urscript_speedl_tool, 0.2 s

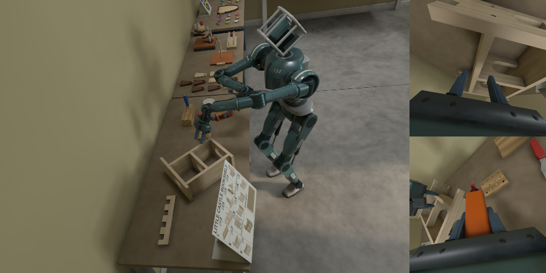R -65 1193 1448, -74 65 -18, 18 45 88, 42. L -246 1200 1253, -41 86 -30, 59 0 -81, 45. Base. Camera 1386, -12 68 72, 99 17 0

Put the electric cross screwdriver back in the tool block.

speedl(in_tool([0.156, -0.039, -0.024, -0.23, 0.06, 0.66]), a=5) # right
rq_move(180) # right
speedl(in_tool([0.000, 0.000, 0.000, 0.00, 0.00, 0.00]), a=5) # left
rq_move(151) # left
set_base([0.000, 0.000, 0.00])
